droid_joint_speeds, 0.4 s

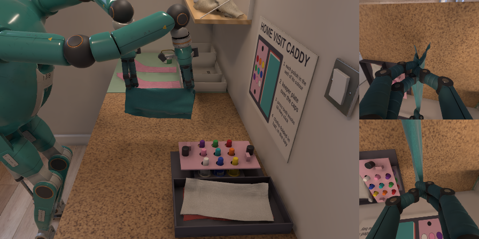R joints 97 39 -38 44 63 -97 -70, 697 -230 1004, 19 7 -98, 0 100 7, 0, tips 0 4 142, 12 0 142, -12 5 147. L joints 137 2 -109 44 -43 68 150, 505 -226 1004, 11 -17 -98, 1 99 -17, 0, tips 0 -4 141, 12 -13 144, -12 6 143. Torso joints 444. Base. Camera 601 -1125 1411, 6 85 -52, 100 -6 3

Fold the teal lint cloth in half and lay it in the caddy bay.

[0.03, -0.01, 0.00, -0.08, 0.00, 0.03, -0.08, 1.00, 0.000, 0.000, 0.000, 0.000, 0.000, 0.000, 0.000, 0.000, 0.000, -0.02, -0.04, 0.01, -0.11, 0.00, 0.03, -0.05, 1.00, 0.000, 0.000, 0.000, 0.000, 0.000, 0.000, 0.000, 0.000, 0.000, 0.000, 0.000, 0.000, 0.000]
